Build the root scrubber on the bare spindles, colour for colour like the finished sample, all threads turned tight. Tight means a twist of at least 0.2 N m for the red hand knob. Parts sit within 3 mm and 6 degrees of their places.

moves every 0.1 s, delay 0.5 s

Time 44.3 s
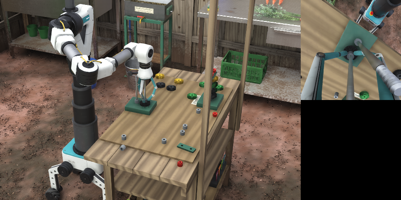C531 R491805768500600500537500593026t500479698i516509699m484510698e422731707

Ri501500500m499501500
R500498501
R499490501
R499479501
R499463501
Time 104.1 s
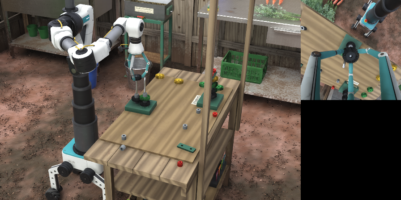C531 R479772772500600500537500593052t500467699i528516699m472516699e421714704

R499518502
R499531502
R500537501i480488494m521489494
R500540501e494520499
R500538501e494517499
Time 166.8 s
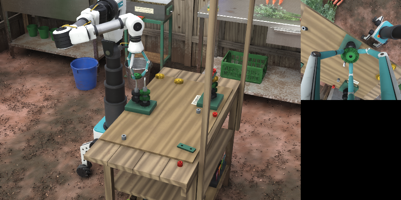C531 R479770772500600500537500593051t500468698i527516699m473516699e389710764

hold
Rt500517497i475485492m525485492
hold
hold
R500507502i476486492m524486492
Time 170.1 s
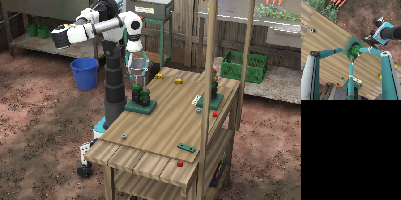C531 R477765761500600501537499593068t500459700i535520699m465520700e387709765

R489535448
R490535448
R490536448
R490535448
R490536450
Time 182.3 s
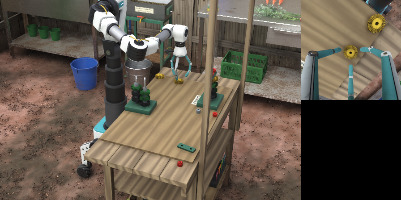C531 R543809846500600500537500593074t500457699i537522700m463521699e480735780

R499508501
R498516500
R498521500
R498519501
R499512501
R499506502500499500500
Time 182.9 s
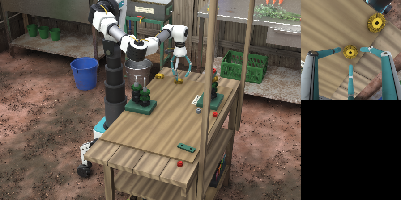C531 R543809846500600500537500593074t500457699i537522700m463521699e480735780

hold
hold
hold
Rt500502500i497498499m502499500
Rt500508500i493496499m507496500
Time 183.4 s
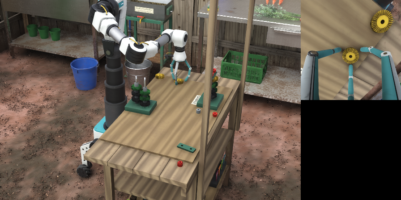C531 R543817846500600500537500593074t500457699i537522700m463521699e479739781

Rt500501500i498499500m502499500
Rt500510499i488493498m513493498
Rt500502500i499499500m502499500
Rt500504501i496498501m504498501
Rt500506499i492495499m508495499
Rt500520495i475485493m525485493
R499497501t500531490i462478484m538478484
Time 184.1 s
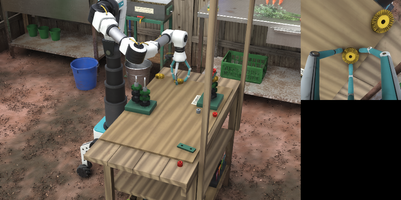C531 R543817846500600500536500593063t500462699i533519699m467519699e479740781

R498489499t500526493i467481488m533481488
R496478495t500521495i472483490m528483490
R490464486t500518496i475485492m525484492e489479485
R484456477t500516497i477486493m523486493e481472478
R478451469t500515497i479487493m521487493
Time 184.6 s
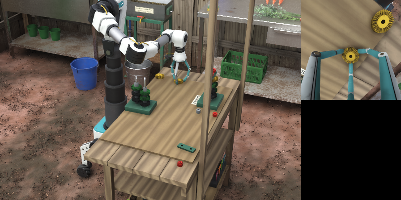C531 R543817846500600500536500593052t500467699i528516699m472516699e479740781

R475452464t500514497i480488494m520488494
R472455460
R471457458t500514497i481489494m519488494
R470459457t500513497
R470461456m519489494
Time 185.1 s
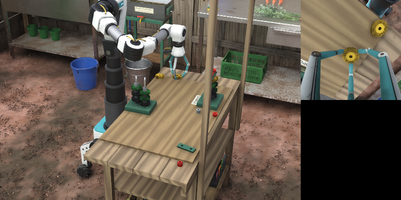C531 R539805840500600500536500593051t500468698i527516699m473516699e475733777

R470464455
R469466454t500515497i480488494m520488494
R468468453
R467470452i479488494m521488494e444482490
R467472451e444484493
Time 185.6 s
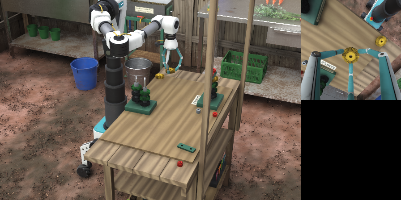C531 R527786822501600500536499593052t500467698i527516699m472516699e458722765

R466475450
R465480449
R465484448
R465490449t500514497i480489494m520489494
R467496452
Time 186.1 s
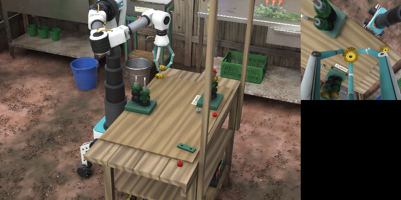C531 R514773803501600501536499593052t500467699i527516699m473516699e435714759

R473501462
R481503473
R490503486
hold
R499499500
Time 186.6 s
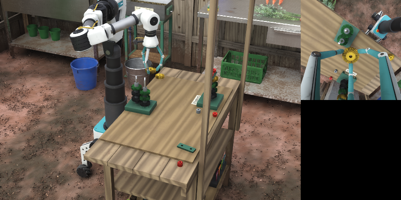C531 R497765777500600501536499593052t500467698i527516699m473516699e411711759

R499498502499501500500
hold
hold
R500499502
R500500502
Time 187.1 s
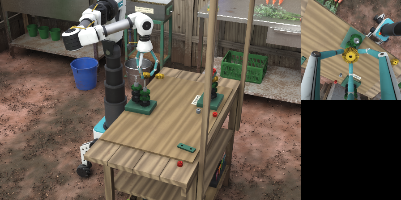C531 R490766768500600501536499593052t500467698i527516699m473516699e401710760

R500502502
R500504502
R500505502
R500505502
R499505502
R499505502
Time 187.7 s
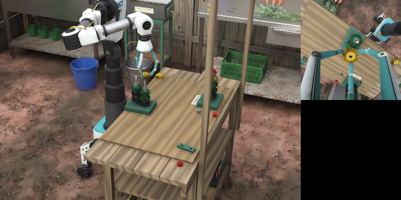C531 R490766768500600500537500593052t500467698i527516699m473516699e401710760

R499506501
R500506501
R500506502
R500506502
R499505502
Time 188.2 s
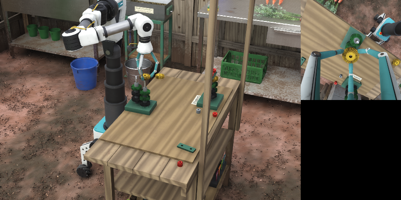C531 R491768768500600500537500593052t500467698i527516699m473516699e401711760

R499504502
R500502502
hold
hold
hold
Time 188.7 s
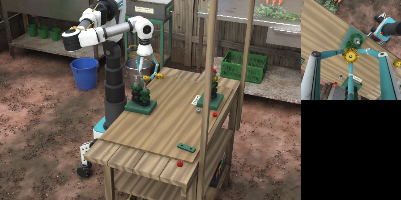C531 R491772768500600500537500593052t500467698i527516699m473516699e400711760

R500510501i480488494m521488493
R500521501
R499526501
R499523502t500515497i478488493
R499514502
hold
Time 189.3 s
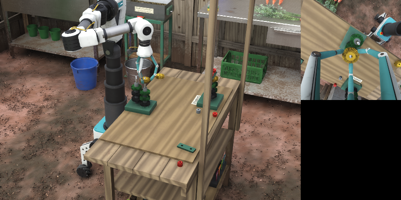C531 R491773768500600500537500593052t500467698i527516699m473516699e400712761

hold
hold
Rt500508498i489494497m511494497
R500498502t500501500i500500501m500500501
Rt500499500i501500500m499500500
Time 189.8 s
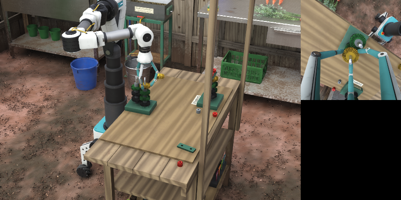C531 R491783768500600500537500593051t500467699i528516699m473516699e399713761

Rt500498500i501501500m499501500
Rt500498500i501501500m499501500
Rt500498500i502501500m498501500
Rt500495500i505503500m494503500
Rt500496501i505503500
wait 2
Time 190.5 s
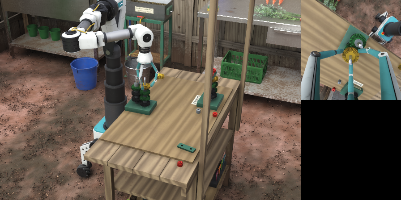C531 R491783768500600500537500593056t500465699i530517699m471517699e399713761

R499493501
R499484501
R499470501
R500455502
R503450502
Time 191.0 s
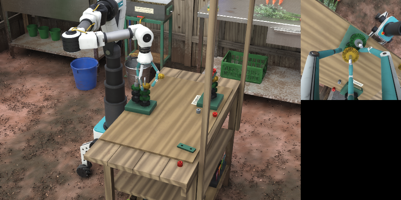C531 R491783768500600500537500593068t500460700i535520699m465520699e399713761

R507456501
R518473499
R534493496e534500494
R548511494e543502494
R556523493e548505496
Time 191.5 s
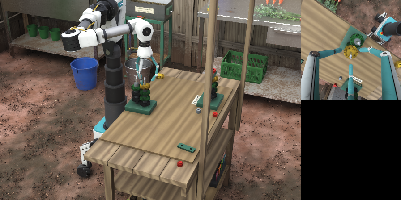C531 R491774768500600500537500593068t500460700i535520699m465520699e400712761

R557530493e549510498
R556533494e549514501
R555535494
R555536494
R554538494
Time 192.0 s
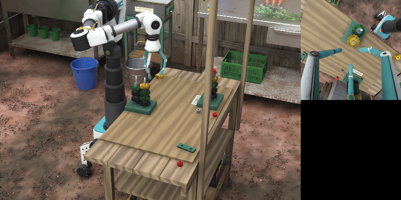C531 R504766766500600500537500593068t500460700i535520699m465520699e412711758

R553538494
R553539494
R552538494
R551539494e551515521
R550537494
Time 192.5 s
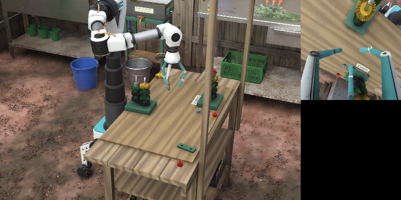C531 R529782762499600500537500593068t500460700i535520699m465520699e435716759

R543533495
R533525497
R520515498
R509506499
hold
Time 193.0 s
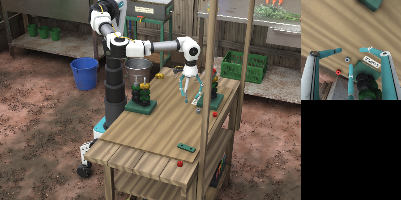C531 R550798759499600501537500593068t500460700i535520699m465520699e458724766

R500499501
hold
hold
R500503502t500506500i495497500m505497500
R500509502t500511500i490495500m509495500
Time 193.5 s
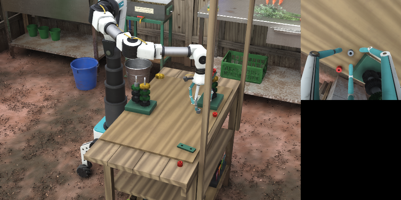C531 R564808756499600500537500593068t500460700i535520699m465520699e473728774

R500514502t500512500i490494500m510494500
R500515501t500504499i496498499m504498499
R499513501t500514496i483490495m518490495
R499511501t500502500i498499500m503498500
R499507501t500510499i489494498m511494498
Rt500495502i506504503m493504503
hold
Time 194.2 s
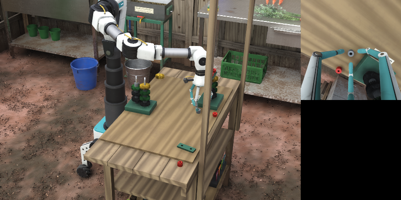C531 R564811756500600500537500593052t500468700i528516699m471517699e474730774

R499498502
hold
Ri501500500
hold
hold
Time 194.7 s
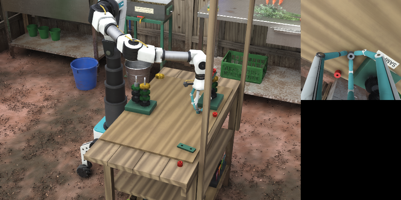C531 R564817756500600500537500593026t500480698i516510697m484509697e474732775

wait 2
Rt500505500i495497500m505497500
Rt500511500i491495500m509494500
Rt500507498i490494497m510494497
Rt500501500i499499500m501500500
Rt500500501i499500500m501500500
Rt500512497i485492495m515492495
Rt500525490i470483486m530482486
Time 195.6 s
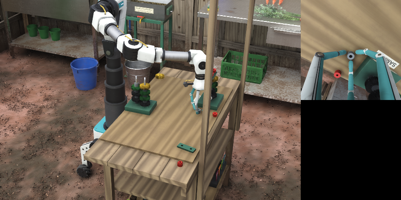C531 R564816756500600500537500593038t500475699i522513700m478513700e474732775

Rt500530487i463479481m537479481
R496493502t500525490i467480483m533480483
R493485502t500523491i468480484m532480484
R485474503t500522492i470481485m530481485
R475464505t500521492i470482486e474483481
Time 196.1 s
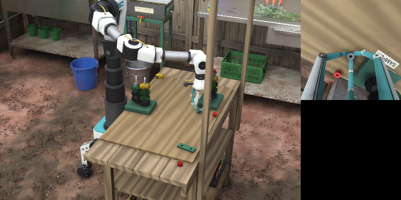C531 R564816756500600500537500593019t500484699i513508699m487508698e474732775

R466458506
R459455507i471482486m529482486
R456456508
R454457508
R453458508501499501500t500520493
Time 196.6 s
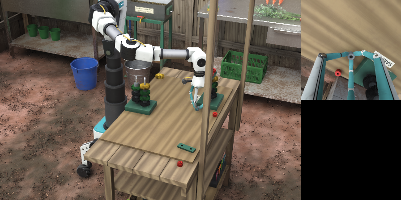C531 R561811757500600500537500593017t500486698i513508698m487508698e471730773

R452459508
R451460508
R450462509
R449463509t500520493i472484487m528483487
R449464509
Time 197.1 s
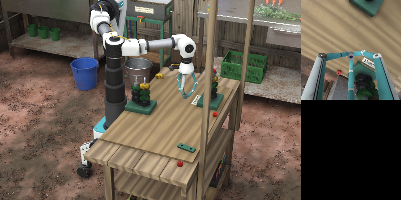C531 R543793759501600499537501593017t500486698i513508698m487508698e452722763

R448467509t500519493m527483487e453485497
R446469509
R445474509
R445480509
R453489508
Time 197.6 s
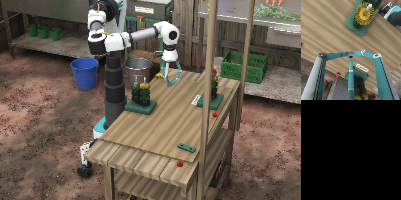C531 R524777762501600500536500593017t500485698i513508698m487508698e432716758

R464497506
R478502505
hold
R497500502
hold
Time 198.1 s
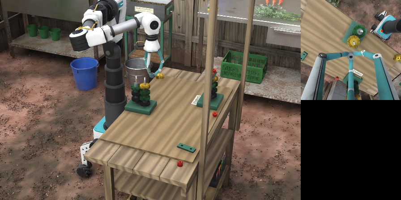C531 R500765766501600500536500593017t500485698i513508698m487508698e410711759

hold
R499500502
R500501502
R500503502500501500500
R500504502
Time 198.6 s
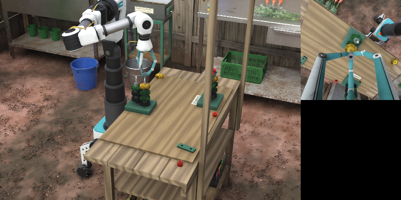C531 R490765767500600500536500593017t500485698i513508698m487508698e401711760

R499505502
R499506502m528484487
R499506502
R500506502
R500505502
R500505501
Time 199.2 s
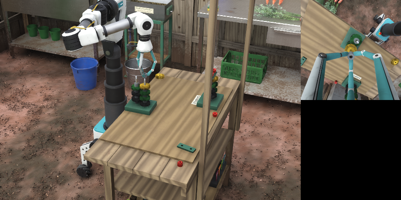C531 R490766767500600500537500593017t500485698i513508698m487508698e401711760

R499505501
R499506501
R499506502
R500504502
Rt500518494i472484486m528483486
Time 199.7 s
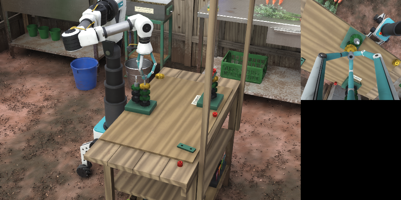C531 R490769768500600500537500593017t500485698i513508698m487508698e400711760

hold
hold
R500505502
R500512502
R499515502
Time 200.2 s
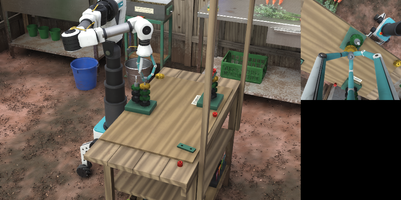C531 R490772768500600500537500593017t500485698i513508698m487508698e400712761

R499513501
hold
R500502502
hold
hold
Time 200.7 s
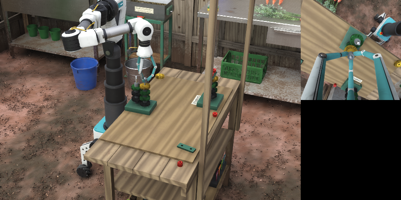C531 R490774768500600500537500593017t500485698i513508698m487508698e400712761

hold
hold
Rt500514496i479488491m522488491
Rt500505499i493496498m508496498
R499498501t500499500i501500500m499500500
Ri501501500m499501500
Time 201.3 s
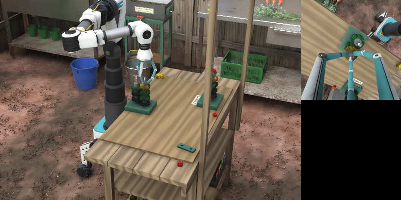C531 R490778768500600500537500593017t500485698i513508698m487508698e399713761

Rt500498500i501501500m499501500
Rt500498500i501501500m499501500
Rt500494500i505503500m495503500
Rt500488500i510506500m489506500
Rt500484501i515508501m485508501
Rt500482501i516509501m484509501
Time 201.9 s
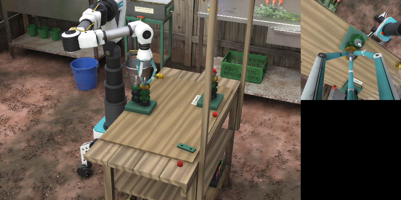C531 R490778768500600500537500593022t500483699i515509699m485509699e399713761

Rt500487500i512507500m488507500
Rt500493500i507504500m493504500
hold
hold
R500497502
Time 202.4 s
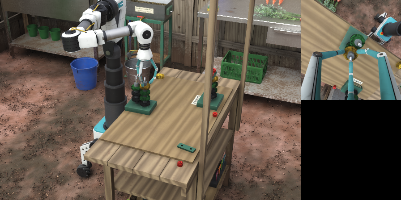C531 R490778767500600500537500593046t500470699i525515699m475515699e399713761

R500489502
R500479502
R500467502
R500459504
R502462513
R505472526
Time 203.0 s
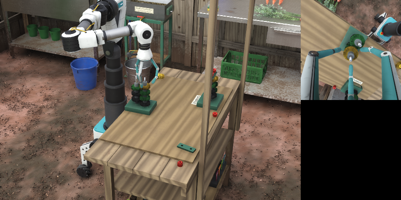C531 R490778768500600500537500593073t500457700i537521700m463522700e399713761

R509488542
R514500554
R517511560e529500495
R519517561e535500497
R522520559
